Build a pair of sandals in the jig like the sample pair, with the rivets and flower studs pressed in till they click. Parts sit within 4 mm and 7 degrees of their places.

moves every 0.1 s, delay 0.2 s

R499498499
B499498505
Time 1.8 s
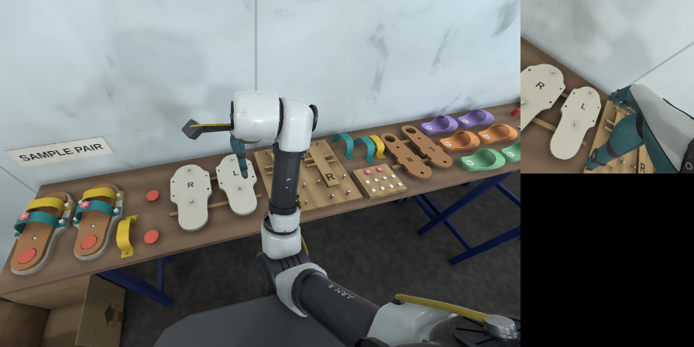C551 R488602347500600500479500598096t515488623i521606624m504606625r487607622l472604602e512617281 E488547

B495492517
B491485533
B488478549
B485472561
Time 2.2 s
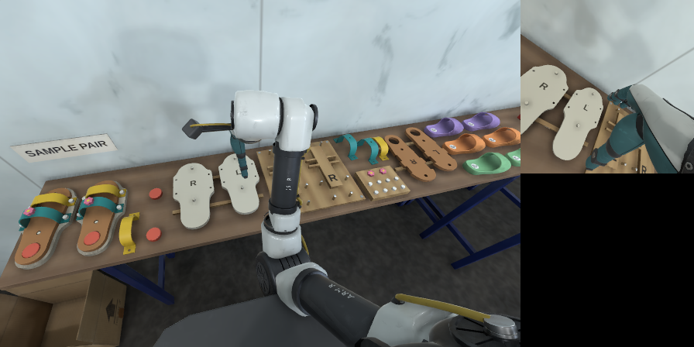C551 R489601347500600500479500598096t515488623i521606624m504606625r487607622l472604602e514617281 E488547

B483469567
B483468569
B484469567
B485473559
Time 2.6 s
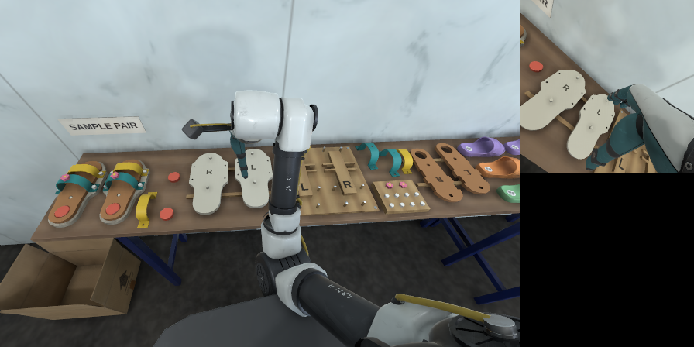C551 R488601347500600500479500598096t515488623i521606624m504606625r487607622l472604602e512617281 E488547

B488479546
R497499499 B492486532
B496494516
hold
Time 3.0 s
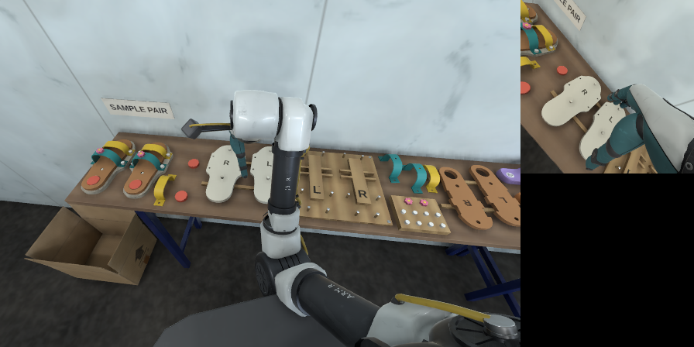C551 R488601347500600500479500598096t515488623i521606624m504606625r487607622l472604602e511617281 E488547

hold
hold
hold
hold
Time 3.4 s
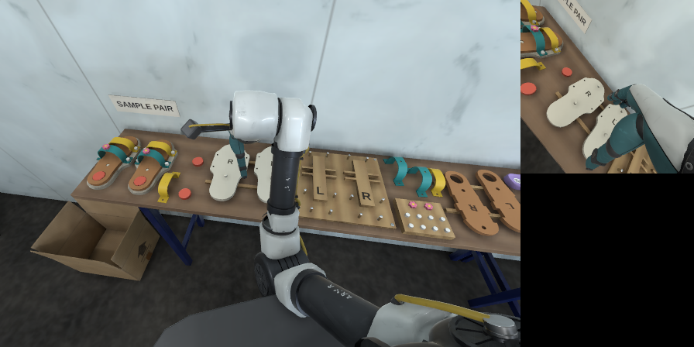C551 R488602347500600500479500598096t515488623i521606624m504606625r487607622l472604602e513617281 E488547

hold
hold
hold
hold
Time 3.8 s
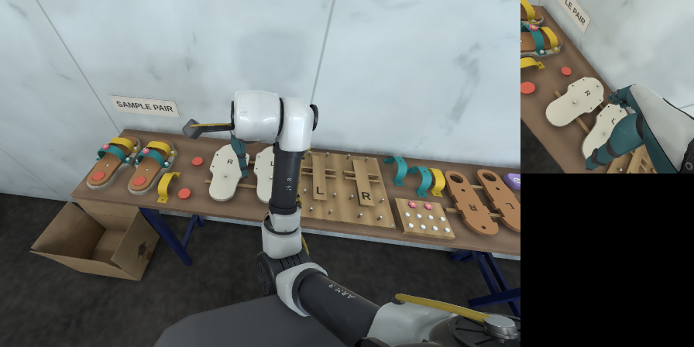C551 R488601347500600500479500598096t515488623i521606624m504606625r487607622l472604602e512617281 E488547

R501499500
R504500501501500499500
R507500503503501497500
R510501504504501496500
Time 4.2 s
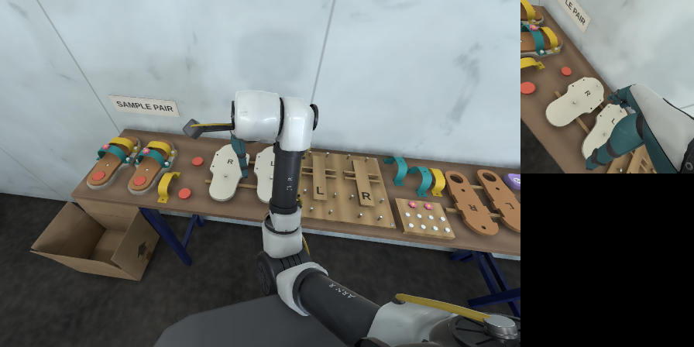C551 R490602348501600501479500598096t515488623i521606624m504606625r487607622l472604602e514617282 E488547

R513502506504501496500
R517503508505501495500
R520503510507502493500
R524503511508502491500
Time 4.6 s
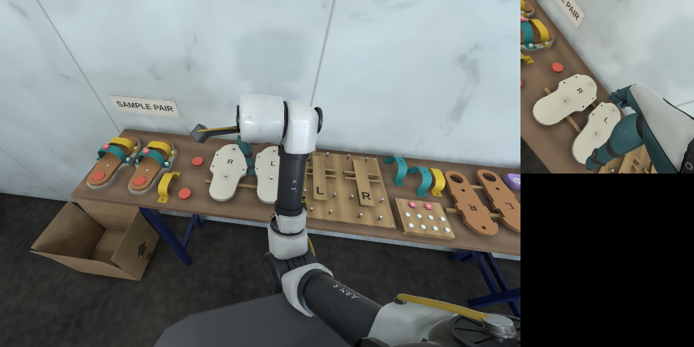C551 R496603351507599507481494598096t515488623i521606624m504606625r487607622l472604602e518619281 E488547

R527502511509501490500
R530501512509501489500
R533500512510501487500
R536498512511501485500
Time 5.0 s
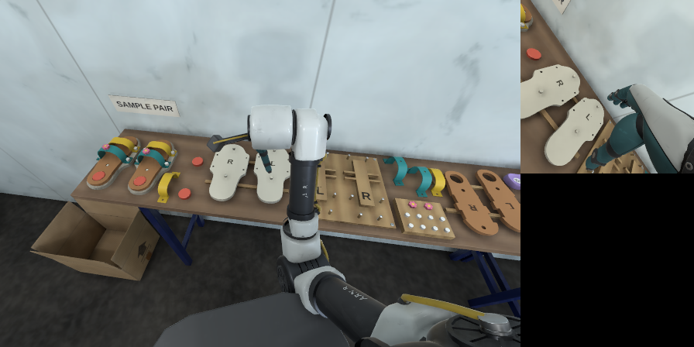C551 R507605356520596517481486597096t515488623i521606624m504606625r487607622l472604602e526622280 E488547

R537496511511501484500
R538493511512500483500
R540490510513499481500
R541487508513499479500
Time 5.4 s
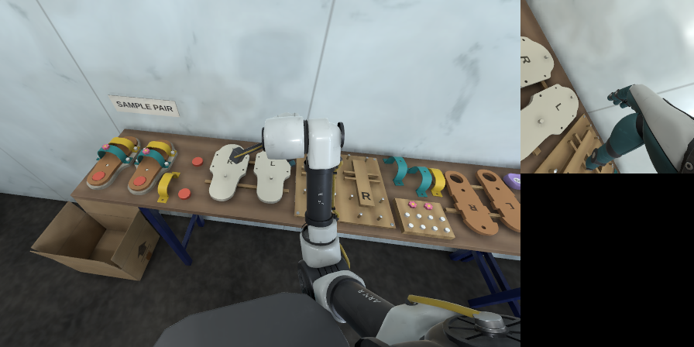C551 R523603362541586532478476594096t515488623i521606624m504606625r487607622l472604602e538625278 E488547

R538486507512499477500
R535490506512497474500
R531495505511496471500
R528496503510495469500
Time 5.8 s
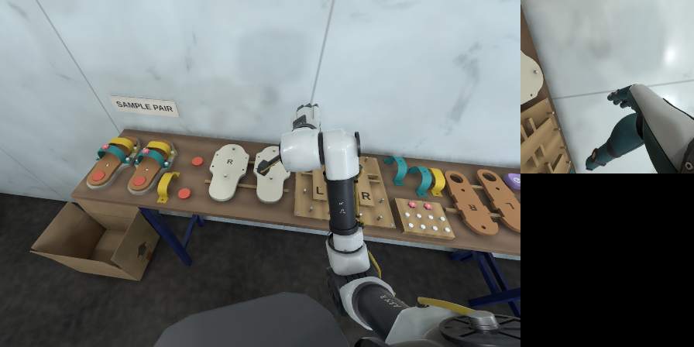C551 R540598366564561546466469589096t515488623i521606624m504606625r487607622l472604602e553627274 E488547

R524493501509494467500
R519492498509493465500
R513491496509492464500
R507491494509490463500
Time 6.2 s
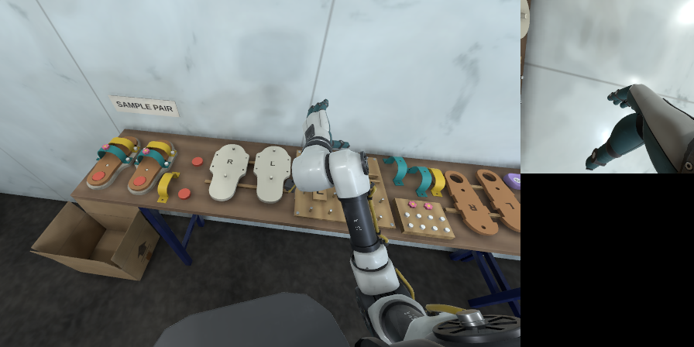C551 R552594368579514560443481580096t515488623i521606624m504606625r487607622l472604602e567627264 E488547

R500491492509488462500
R492490492510488460500
R486486493512489458500
R481485494513491458500
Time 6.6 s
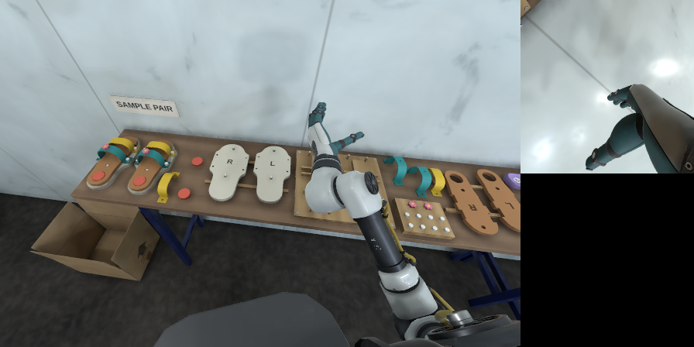C551 R551588365562464570427508568096t515488623i521606624m504606625r487607622l472604602e581624253 E488547

R476488492514491457500
R471493488515490456500
R467499483516488456500
R465506480517488456500
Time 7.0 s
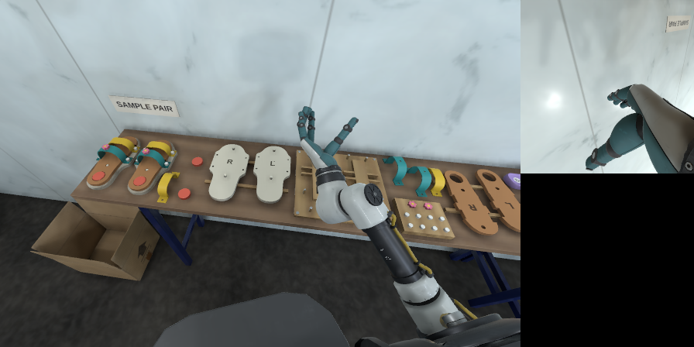C551 R539583361516424563433539563096t515488623i521606624m504606625r487607622l472604602e588620248 E488547

R467500487522493457500
R469489499529500458500
R470482508533505460500
R468486510534507461500
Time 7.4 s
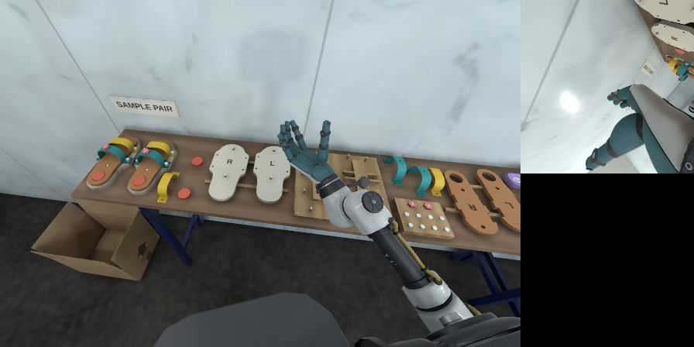C551 R526582357467414539454551573096t515488623i521606624m504606625r487607622l472604602e589620248 E488547

R467491509533507462500
R467497509533507462500
R468502510531506462500
R468508508529505462500
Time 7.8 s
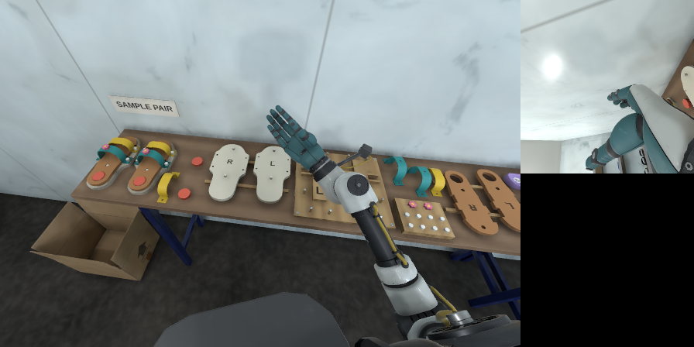C551 R511580359425434507485526595096t515488623i521606624m504606625r487607622l472604602e576625258 E488547

R470513505526503463500
R473518504524502463500
R478520506522502464500
R482522508520502464500
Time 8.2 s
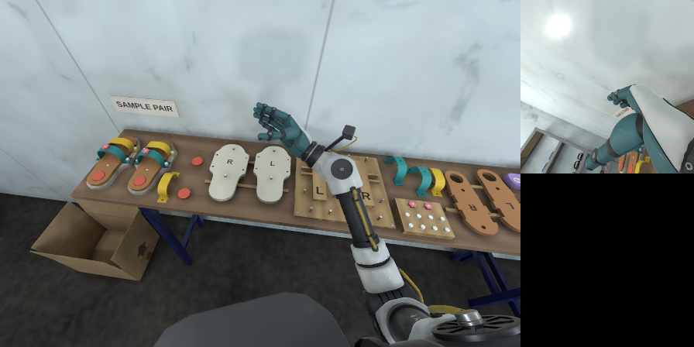C551 R497589362401489494495489599096t515488623i521606624m504606625r487607622l472604602e565627266 E488547

R487522508517501466500
R491522509515501467500
R495521509514500467500
R499519508512499468500
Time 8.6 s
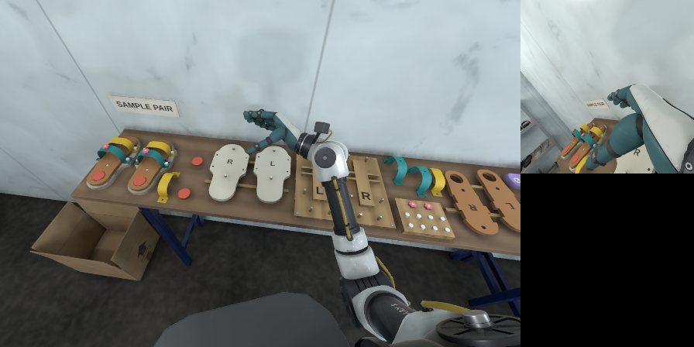C551 R493601367408538498486470594096t515488623i521606624m504606625r487607622l472604602e554627272 E488547

R503517507510499470500
R505516506508499472500
R507513505507498473500
R508511503505498474500
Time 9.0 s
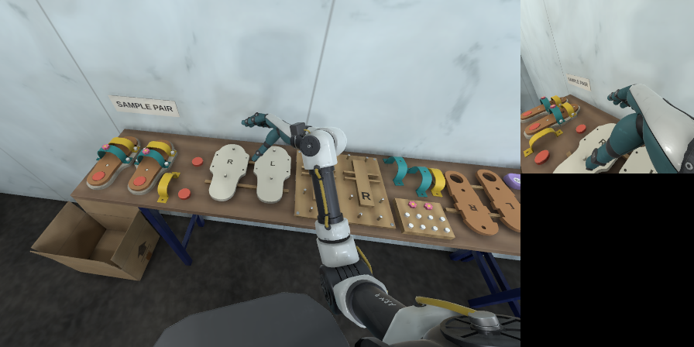C551 R495609370428569504472466590096t515488623i521606624m504606625r487607622l472604602e544626278 E488547

R510508502504498476500
R510506500502498478500
R511504498501498480500
R510503496500498481500
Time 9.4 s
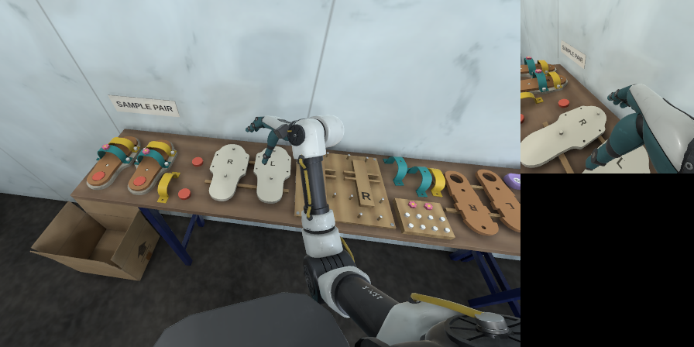C551 R500614371456589506458473587096t515488623i521606624m504606625r487607622l472604602e536623282 E488547

R510501496500497483500
R509500495499497485500
R508499495499498487500
R507498494498498488500
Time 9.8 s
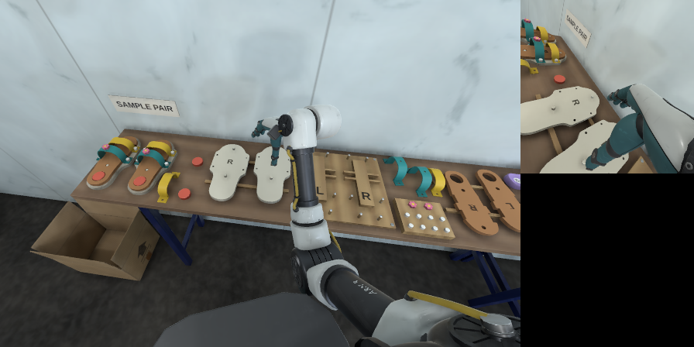C551 R506616370479598505450485585096t515488623i521606624m504606625r487607622l472604602e530620285 E488547

R506497494498498490500
R505497495498499491500
R504497495499499493500
R503497496499499494500
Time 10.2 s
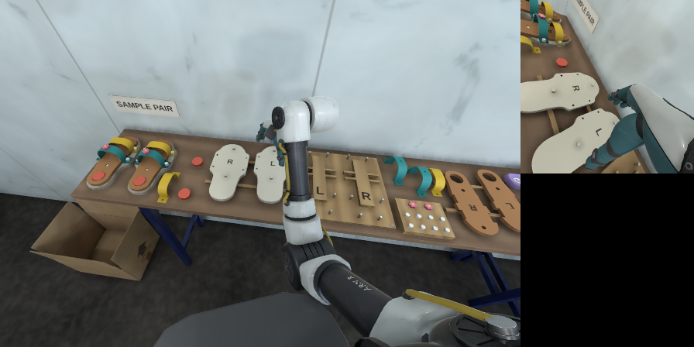C551 R509616368493600501447495585096t515488623i521606624m504606625r487607622l472604602e525618287 E488547

R502497496499499496500
R501497497
R500498498500500499500
R500498499500500499500
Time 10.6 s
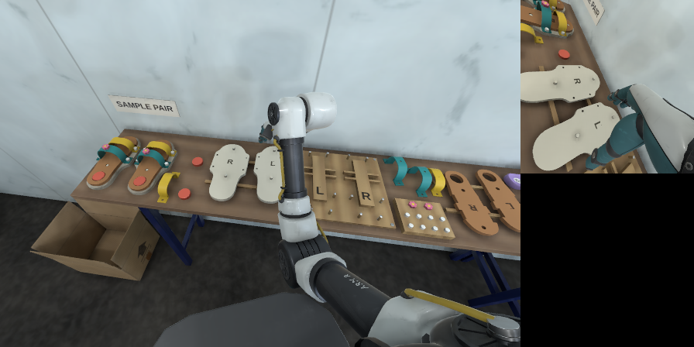C551 R511616367499600500446500584096t515488623i521606624m504606625r487607622l472604602e524617287 E488547

hold
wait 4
R499498498
R498497497
hold
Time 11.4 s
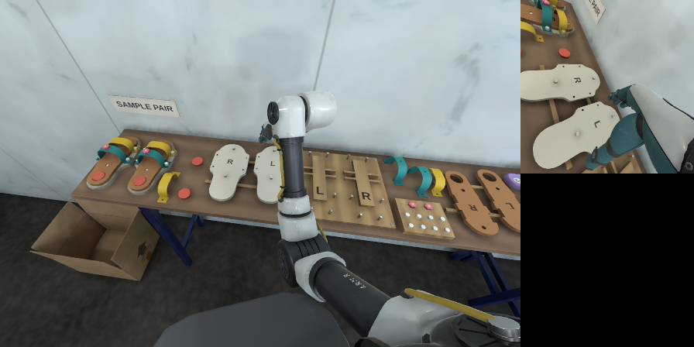C551 R511616367500600500446500584096t515488623i521606624m504606625r487607622l472604602e523617287 E488547

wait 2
Rt500499500i500501500
Rt500494498i500507497m500504498r500502499
Rt499486493i500516491m500512493r500508496l500504497
Rt498480487i500522485m500518488r500512492l499510493
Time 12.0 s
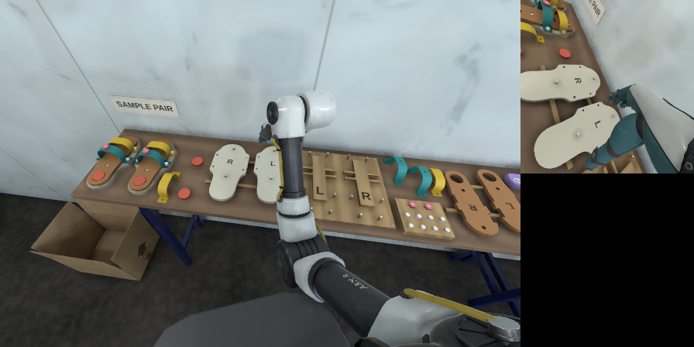C551 R511615366500600500446500584096t515488623i521606624m504606625r487607622l472604602e523617287 E488547

Rt499482486i500516488m500517488r500519486l498517485
Rt499489490i500511489m500514489r500514489
Rt501495494r500510492
Rr500506495
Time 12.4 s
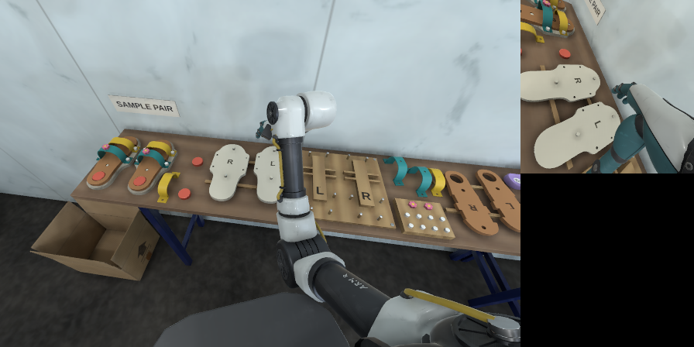C551 R511615366500600500446500584096t514467610i521625612m504625613r487622611l471616594e523617287 E488547

Rl499504495
E493497
E473489
Rl499504495 E447480
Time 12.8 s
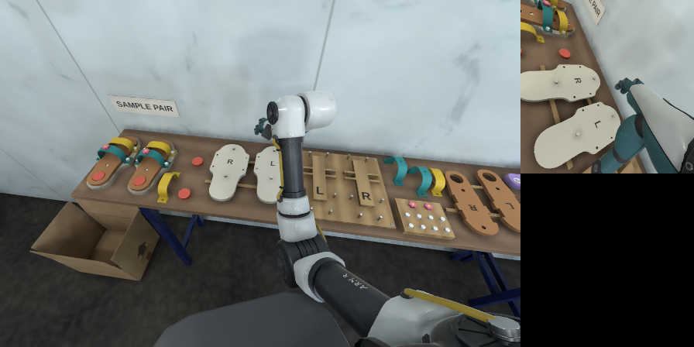C551 R511615366500600500446500584096t515464606i521630607m504631608r487630605l471620589e523617287 E488547

E433474
E440477
Rl499504496
hold
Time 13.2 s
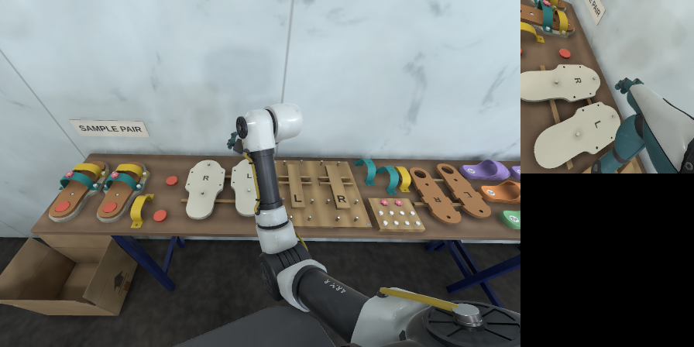C546 R482617365500600500429500571096t515464606i521630607m504631608r487631604l470622587e511619290 E476542

hold
hold
hold
hold
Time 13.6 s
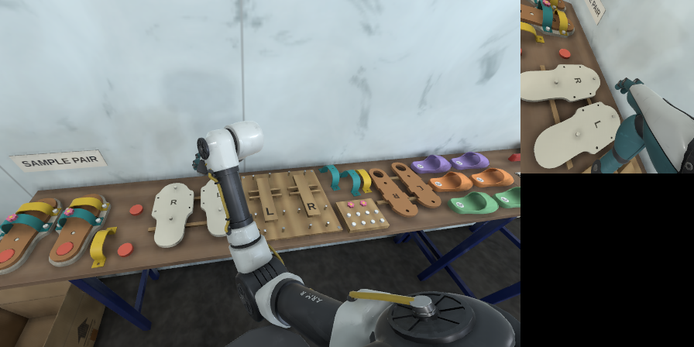C544 R470618362500600500423500564096t515464606i521630607m504631608r487631604l469625583e505620290 E470540

hold
R500493500500498500500t500504505i500494505m500494505r500495505l501496505
R500490501500496500500
R499498503500490500500r500495504l501497504
R498511504500485500500t500502502i500499500m500499500r500497502l501498502
R498519506500482500500t501507504i500495503m500497501
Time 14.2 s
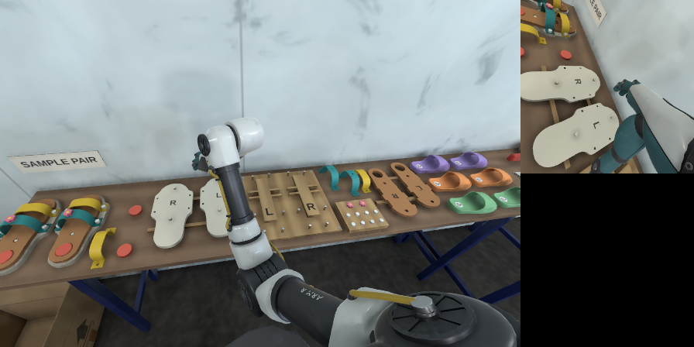C544 R470617364500600500417500556096t515468611i521624612m504625613r487626609l470621588e507618293 E470540

R498520506500481500500t500501500i500499501m500499501r500499501
R498520506500480501500t500505502i500497502m500498501
R498520506500480501500t500515507i500492503m500495502
R498521506500481500500t500500501i500499500m500499500
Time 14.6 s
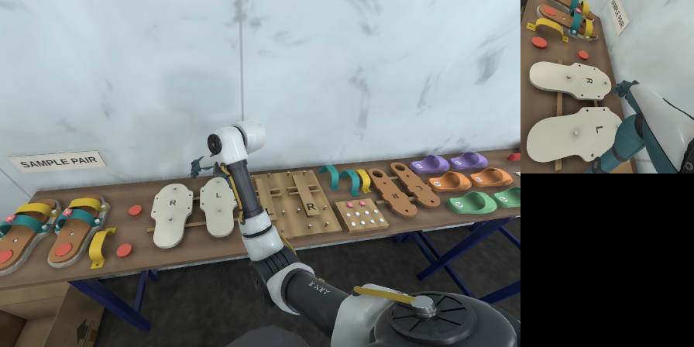C544 R469625366500600500406500534096t515471613i521622613m504624614r487625610l471620589e514619297 E470540

R498520506501481500500t500505503i500497502m500498501
R498520506501481501500t500490495i500507497m500503499
R498519506500481501500
R499519506500481500500
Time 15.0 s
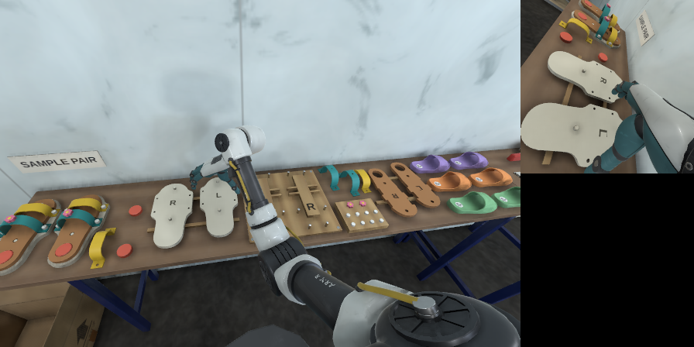C544 R468635369500600500400500504096t515475615i521620614m504622614r487624610l471620589e517616302 E470540

R498519505500483500500
R499518503500489500500
R499516501501495500500
R500509499
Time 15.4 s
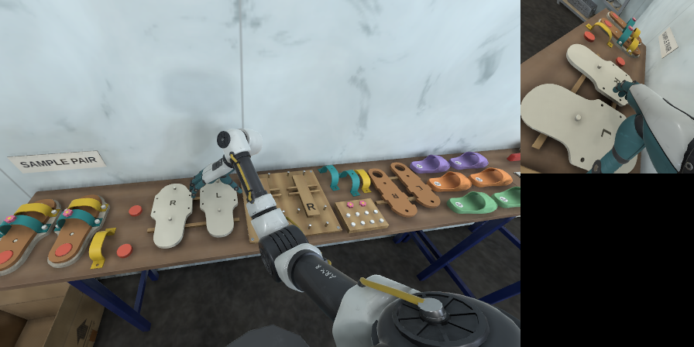C544 R468644372500600499401500483096t515470613i521623612m504623614r487624610l471620589e516612306 E470540

R500503498500500500500
hold
hold
R500505499
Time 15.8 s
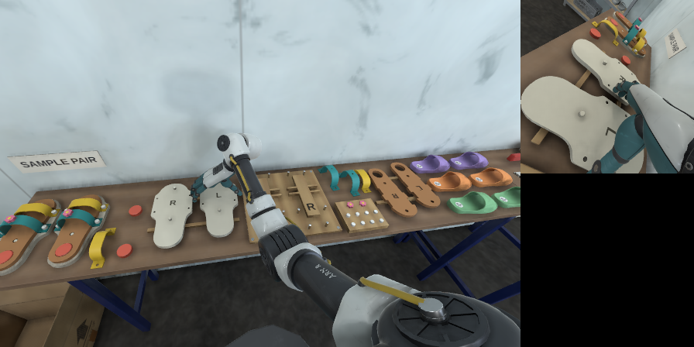C544 R468646372500600499402500482096t515470613i521623612m504623614r487624610l471620589e516612306 E470540

R501511500501500500500
R501513499
R501511499
R500506499
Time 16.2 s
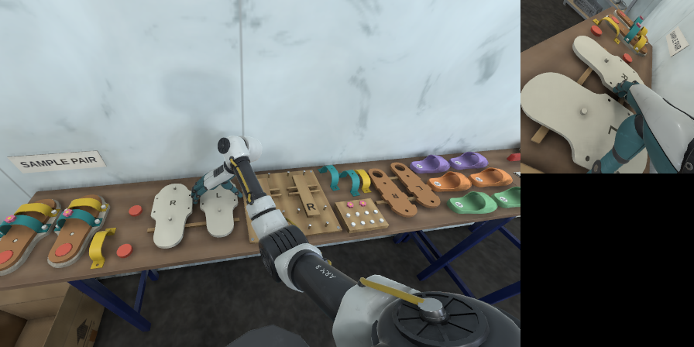C544 R468650372500600500402500482096t515470613i521623612m504623614r487624610l471620589e517613305 E470540

hold
hold
Rt500504502i500494504m500495504r500494505l501497503
Rt500511507i500488508m500489508r500488509l501492508
Rt500512507i500488508m500489508r500488508l501492508
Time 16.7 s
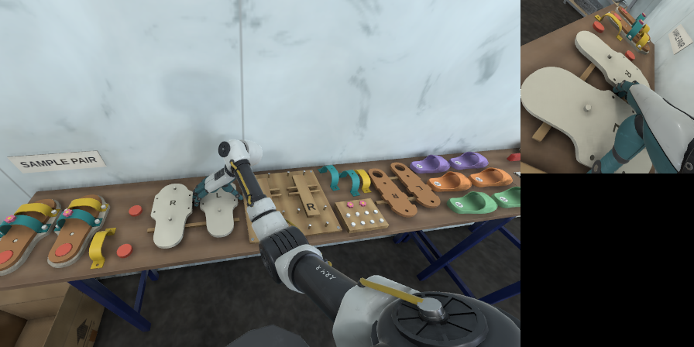C544 R468652372500600500402500482096t515470613i521623613m504623614r487624611l471620589e517613305 E470540

Rt500507505i500494505m500489508r500491505l500490508
Rt500504502i500498500m500501498r500497501l500497503
Rt500512505i500495501m500500498
Rt500521507i500491502m500498497
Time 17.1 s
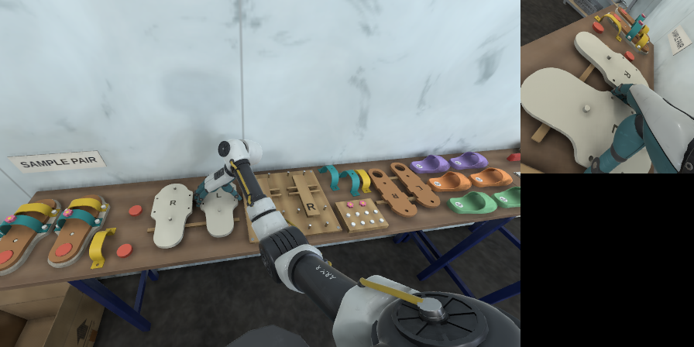C544 R468651372499600500402499482096t516473616i521617619m504615622r487615618l472609599e517613305 E470540

Rt499520507m500496500r500496501
Rt499523507i500485506m500491503l500496503
R499499498t498521506r501495502
hold
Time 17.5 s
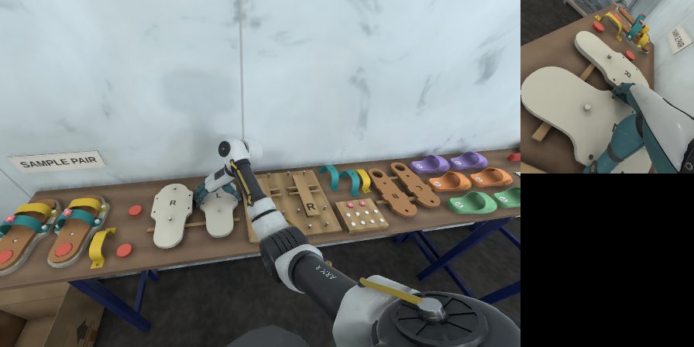C544 R468652372500600500402500482096t516476617i521617617m504617619r487617616l472610598e517613305 E470540

hold
R501490499
R503482499
R515480500
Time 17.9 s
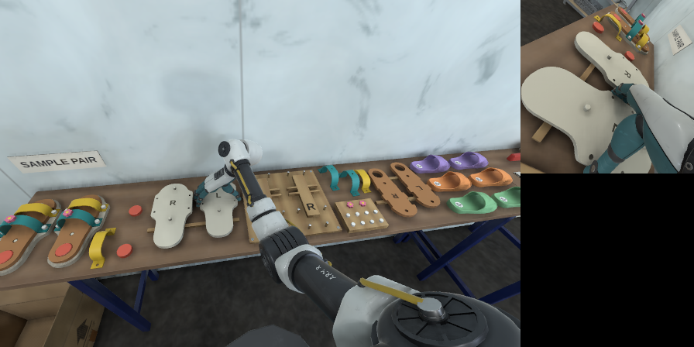C544 R468651372500600500402500482096t516477617i521617617m504617619r488617616l472607601e517613305 E470540

R529484501
R543487502
R550486503500501500500
R554486504t497520506i500484506m501491503r501494502
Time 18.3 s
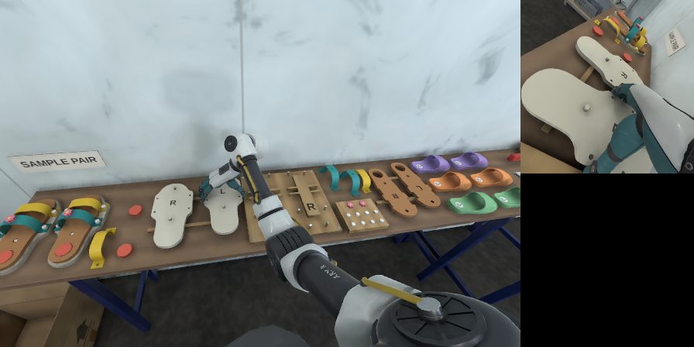C544 R477645373500600500402500482096t516477617i521617618m504617619r488617616l472607601e526614307 E470540

R553486503
R550488503
R543491502
R528499501500501500500
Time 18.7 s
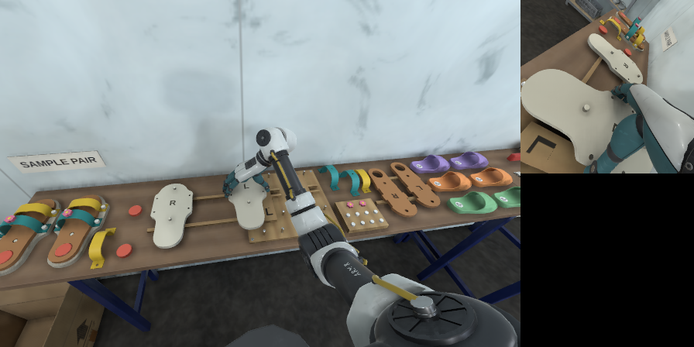C544 R499640374500600501401500483096t515477617i522617618m504617620r488617616l472607601e546613308 E470540

R513507500
R503507499
hold
hold
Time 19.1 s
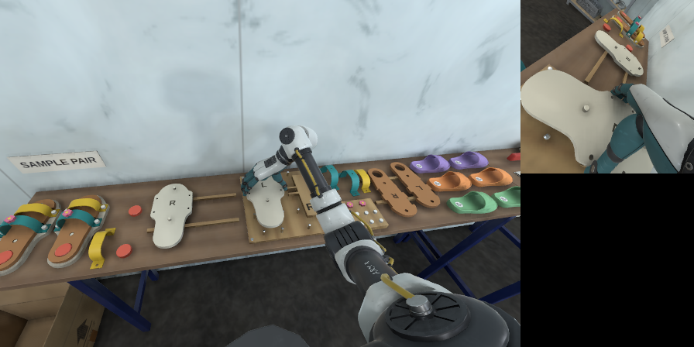C544 R509642375500600500401500484096t515477617i522617618m504617620r488617616l472607601e553612308 E470540

hold
R501502500497500499500t498518505i499486505m500492501r500494502
R502506501495499499500t499516505
R501508501496499500500t499515505i499487505
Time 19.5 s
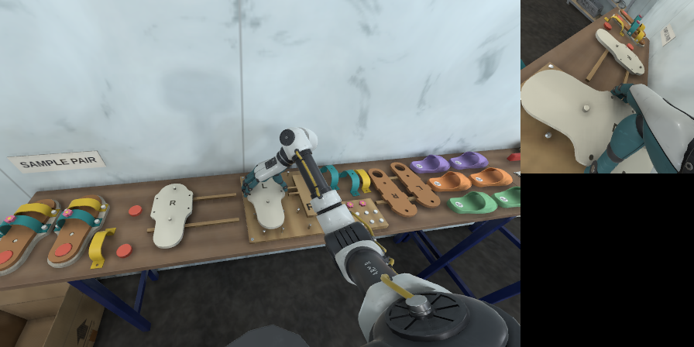C544 R509642375500600499401500484096t515477617i522617618m504617620r488617616l472607601e552612308 E470540

R500507500t498514505m500493502r500495502
R500506498t497514504
R500505498t497514504
R500504499t497513504i500488505
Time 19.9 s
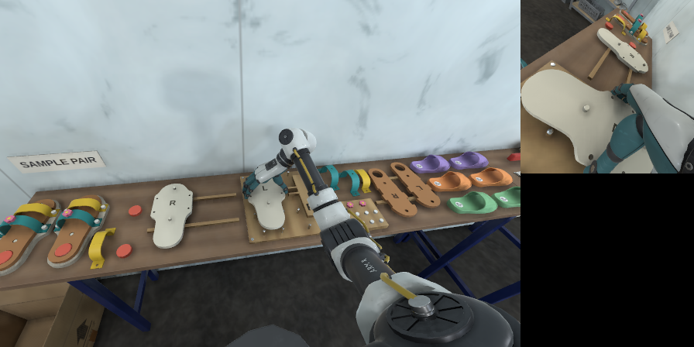C544 R509646375500600495401499483096t515476617i521617618m504617620r488617616l472607601e551612309 E470540

R499503499
R499501499
hold
hold
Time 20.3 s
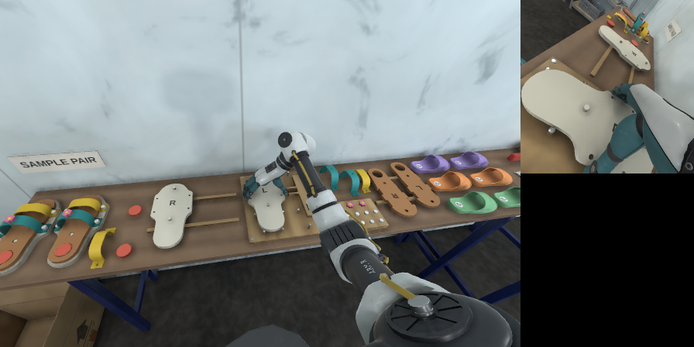C544 R509648376500600495401499483096t515477617i521618618m504617620r487617616l472607601e550612309 E470540

Rt496506502i500494503m500496501r500497501
Rt501500500i500499500m500500501r500500501
Rt500498498i500502498m500502498r500502498l500502498
Rt502496497i500504497m500504497r500504497l500504497
Rt502495496i500504497m500504496r500504496l500505497
Rt499496498l500504497
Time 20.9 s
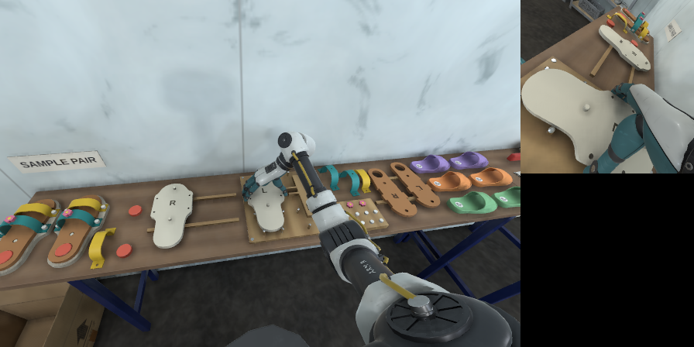C544 R509648376500600495401499483096t516474615i521621615m504621617r487620614l472608600e550612309 E470540

Rt498499499i500501499m500501499l500509492
Ri500499500l500508493
Rm500499500
Rr500499500
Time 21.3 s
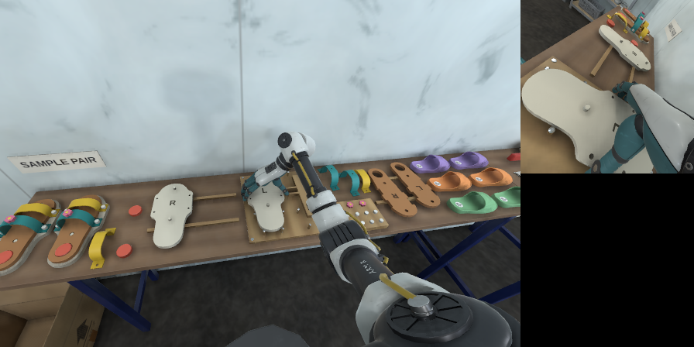C544 R509648376500600495401499483096t515472614i521622614m504623616r487623612l472617592e550612309 E470540

Ri500499500
hold
Rt501500500
R500496499
R500487498
R498476498t500497498i500502498m500502498r500503498l499502498
R493468498
R486466496i500502499
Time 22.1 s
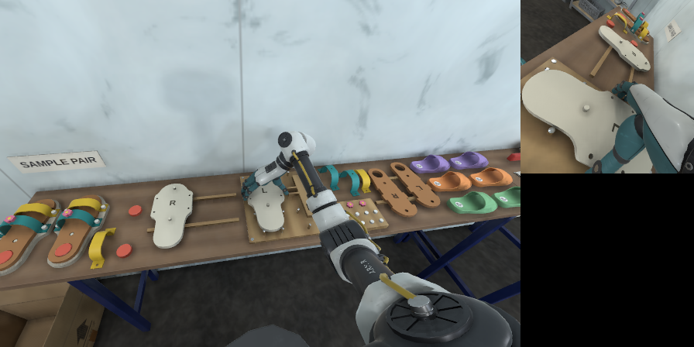C544 R509645375500600495401499483096t515473614i521621614m504622616r487622612l472618591e551611309 E470540

R473474494
R462485492501500500500
R453496491
R449502490
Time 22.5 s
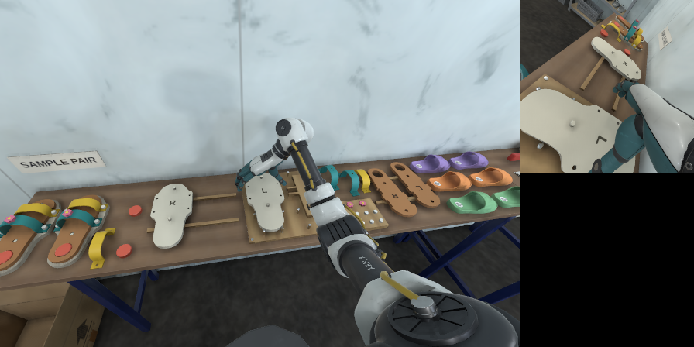C544 R499634374500600496401499483096t515470612i521623613m504624614r487624610l471620589e543611311 E470540

R446506489501500500500
R446505489
R446505489
R445505489502500500500
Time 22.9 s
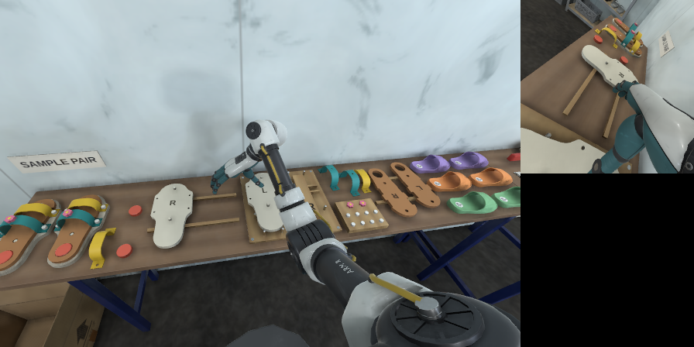C544 R480636371500600497401500483096t515470612i521623613m504624614r487624610l471620589e524613308 E470540

R445505489
R446505489
R446505489
R446505489502500500500
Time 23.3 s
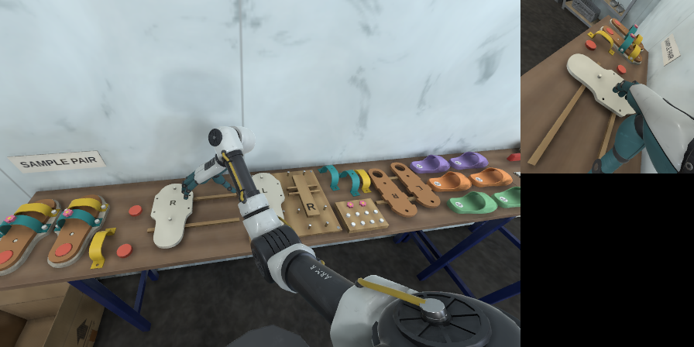C544 R458639367500600498401500483096t515470612i521623613m504624614r487624610l471620589e506610303 E470540

R449505490
R455507491
R471509494
R486511497
